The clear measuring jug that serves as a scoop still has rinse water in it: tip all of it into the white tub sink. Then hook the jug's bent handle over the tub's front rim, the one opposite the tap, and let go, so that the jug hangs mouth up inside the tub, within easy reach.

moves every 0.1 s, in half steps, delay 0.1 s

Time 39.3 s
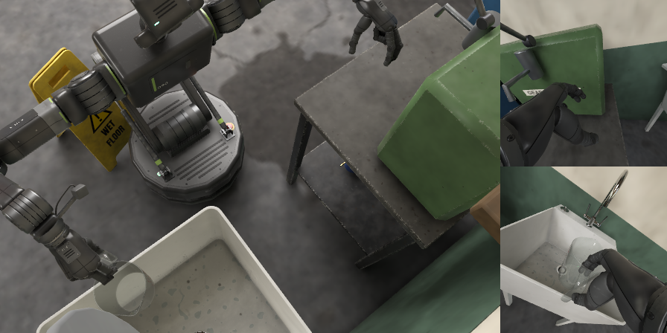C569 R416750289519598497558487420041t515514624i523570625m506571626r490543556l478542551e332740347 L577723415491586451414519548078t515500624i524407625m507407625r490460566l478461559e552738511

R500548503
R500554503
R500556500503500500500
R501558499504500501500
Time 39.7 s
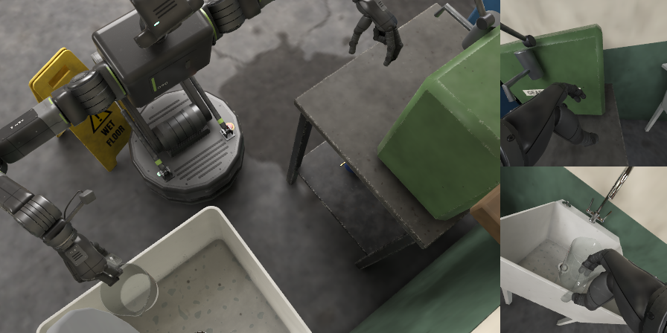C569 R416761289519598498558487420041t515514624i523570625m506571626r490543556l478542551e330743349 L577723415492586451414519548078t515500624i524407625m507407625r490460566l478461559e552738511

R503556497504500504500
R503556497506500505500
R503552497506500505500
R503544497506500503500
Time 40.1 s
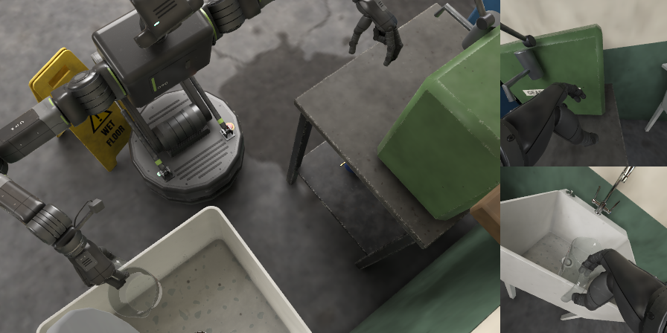C569 R417771288516599502559492419041t515514624i523570625m506571626r490543556l478542551e330744349 L577723415492586451414519548078t515500624i524407625m507407625r490460566l478461559e552738511

R501534499503500503500
R501524499503500503500
R500516500
R500508500
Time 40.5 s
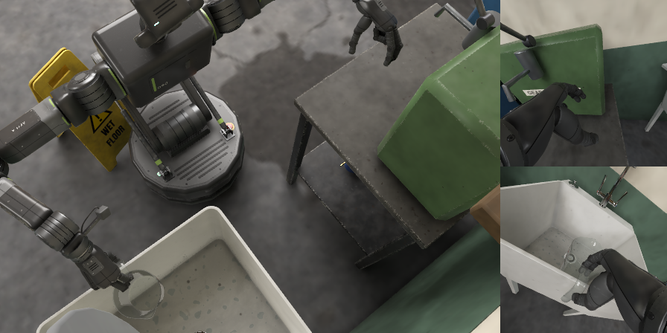C569 R417779287513599505559496419041t515514624i523570625m506571626r490543556l478542551e331744348 L577723415492586451414519548078t515500624i524407625m507407625r490460566l478461559e552738511

R499504501
R499500501500500500500
hold
hold
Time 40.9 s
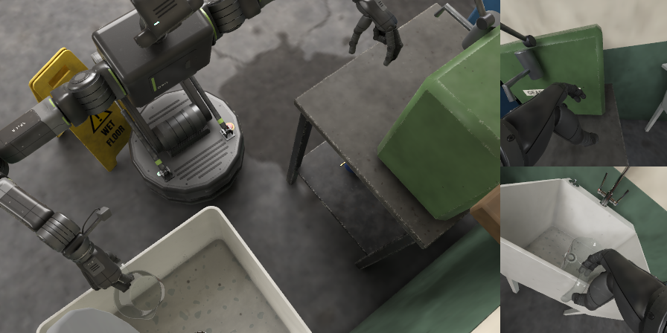C569 R417779287513599505559497419041t515514624i523570625m506571626r490543556l478542551e332744347 L577723415492586450414519548078t515500624i524407625m507407625r490460566l478461559e552738511

Rt501529493i499485496m499487496
Rt500510499i500495499m500496499
Rt500499500i500501500m500501500
Rt500499500i500501500m500501500
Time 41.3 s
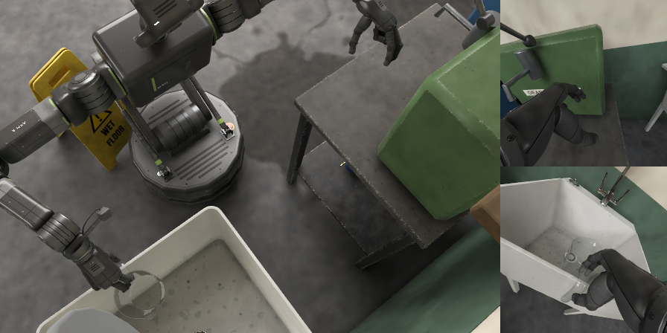C569 R417779287513599505559497419044t515513624i523571626m506572626r490543556l478542551e332744347 L577723415491586451414519548078t515500624i524407625m507407625r490460566l478461559e552738511

Rt500499500i500502500m500502500
Rt500499500i500502500m500502500
Rt500497500i500507500m500506500r500499501l500499501
Rt500493500i500511500m500511500r500499502
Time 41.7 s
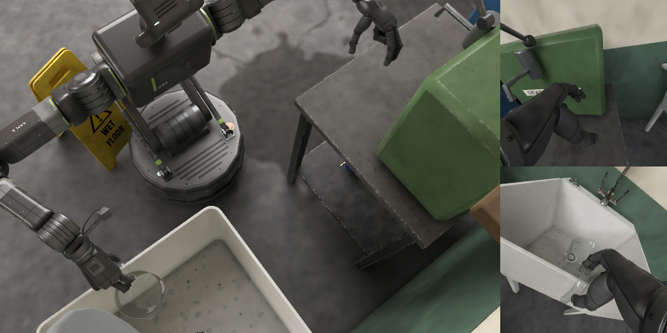C569 R417780287513599505559497419050t515510624i523575626m506576626r490543556l478542551e331744348 L577723415491586451414519548078t515500624i524407625m507407625r490460566l478461559e552738511

Rt500491500i500513500m500513500r500498506l501498505
Rt500496500m500509499r500499504l501499503
Rr500498506l501499506
Rt500502500r500499505
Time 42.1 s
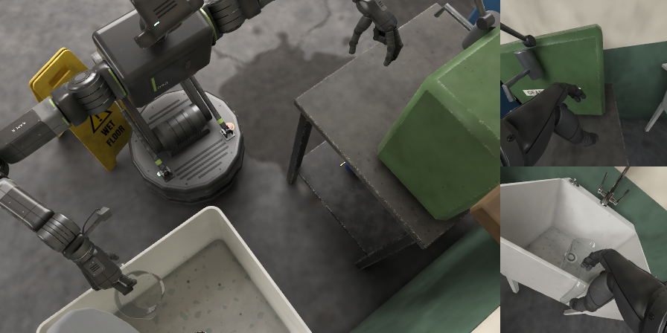C569 R417780287513599505559496419069t515504624i523587626m506588625r490541561l478540555e331744348 L577723415492586451414519548078t515500624i524407625m507407625r490460566l478461559e552738511

Rl500499504
R499490501r500500502l500500502
R499482501r500500501
R499466501
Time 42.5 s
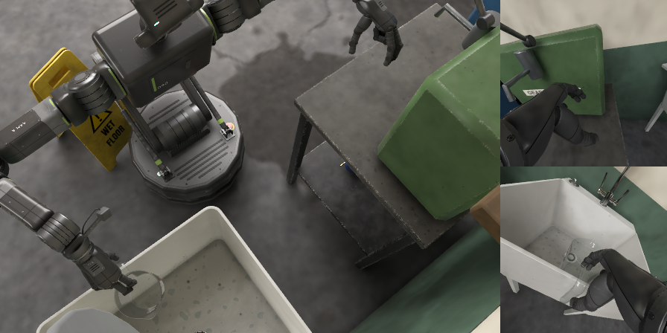C569 R417778287513599505559496419068t515505624i523588626m506588625r490540566l478539559e332744348 L577723415492586451414519548078t515500624i524407625m507407625r490460566l478461559e552738511

R499452501
R497440500
R492432500
R477430501
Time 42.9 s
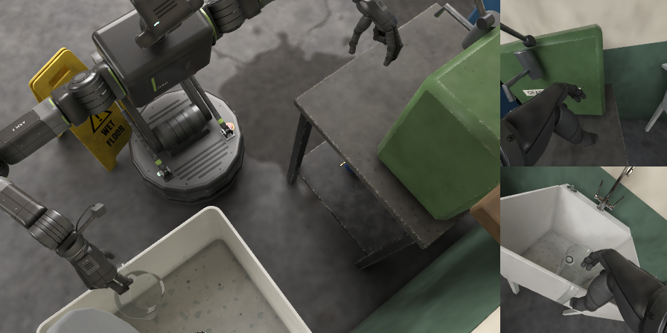C569 R417768287513599505559496419068t515505624i523588626m506588625r490540566l478539560e333742346 L577723415492586451414519548078t515500624i524407625m507407625r490460566l478461559e552738511

R460426501
R442424501
R431422501
R429426500
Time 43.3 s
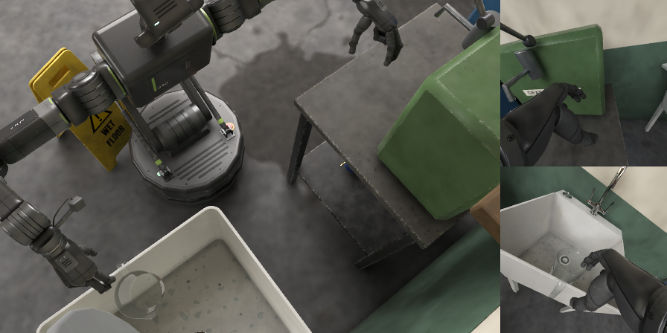C569 R407753287513599505559496419068t515505624i523588626m506588625r490540566l478539560e331742348 L577723415491586451414519548078t515500624i524407625m507407625r490460566l478461559e552738511

R435432500
R449448499
R467464500
R484482499
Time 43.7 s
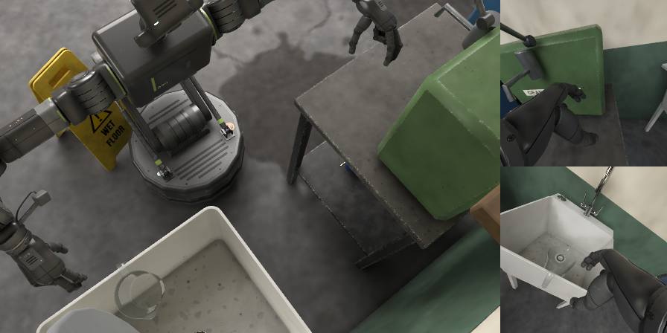C569 R396743287513599505559496419068t515505624i523588626m506588625r490540566l478539560e331741348 L577723415492586450414519548078t515500624i524407625m507407625r490460566l478461559e552738511

R496492502
hold
hold
hold
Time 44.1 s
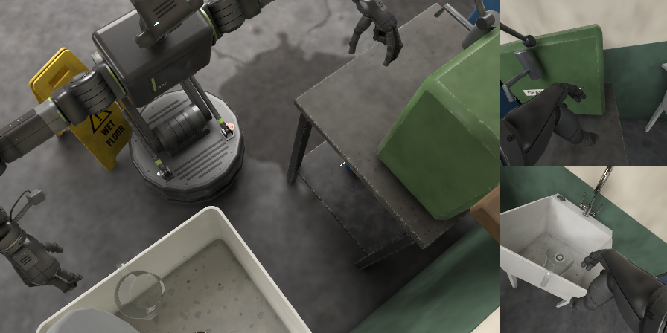C569 R396742287513599505559496419068t515505624i523588626m506588625r490540566l478539560e331741348 L577723415492586451414519548078t515500624i524407625m507407625r490460566l478461559e552738511

hold
hold
hold
hold
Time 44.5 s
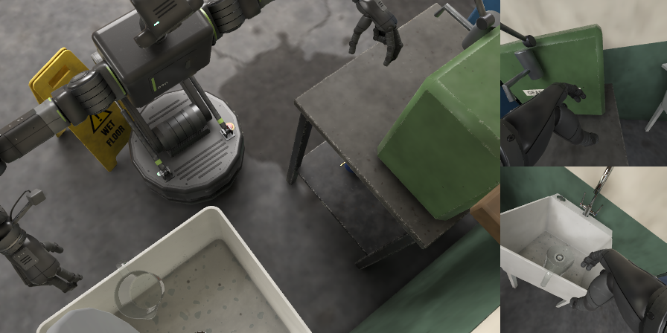C569 R396742287513599505559496419068t515505624i523588626m506588625r490540566l478539560e331741348 L577723415492586451414519548078t515500624i524407625m507407625r490460566l478461559e552738511

hold
R499498501
hold
hold
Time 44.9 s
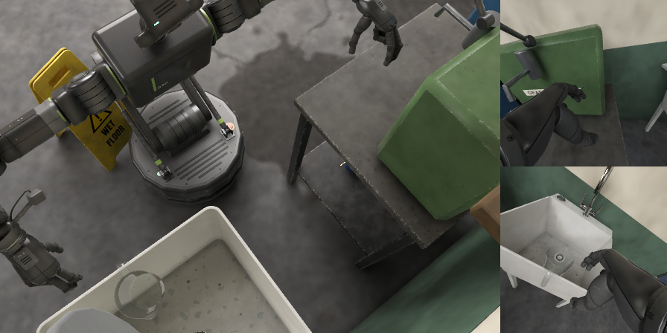C569 R396742287513599505559496419068t515505624i523588626m506588625r490540566l478539560e331741348 L577723415492586451414519548078t515500624i524407625m507407625r490460566l478461559e552738511

hold
hold
hold
hold
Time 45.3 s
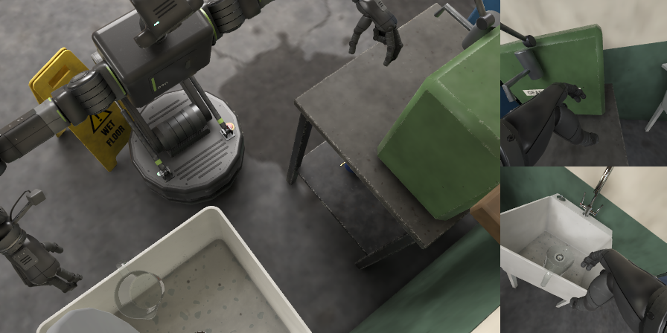C569 R396742287513599505559496419068t515505624i523588626m506588625r490540566l478539560e331741348 L577723415492586451414519548078t515500624i524407625m507407625r490460566l478461559e552738511

done
